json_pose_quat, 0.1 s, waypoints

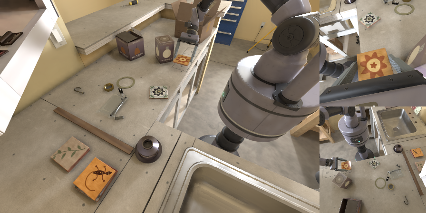R 469 -149 989, 0 65 -76, 100 0 0, 101. Camera 218 650 1472, 30 -58 -76, -88 -47 0
{"arm": {"position": [0.469, -0.149, 0.989], "rotation": [0.244, -0.665, -0.663, -0.243], "gripper": 0.101}}

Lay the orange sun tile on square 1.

{"arm": {"position": [0.470, -0.167, 0.960], "rotation": [0.241, -0.669, -0.660, -0.244], "gripper": 0.091}}
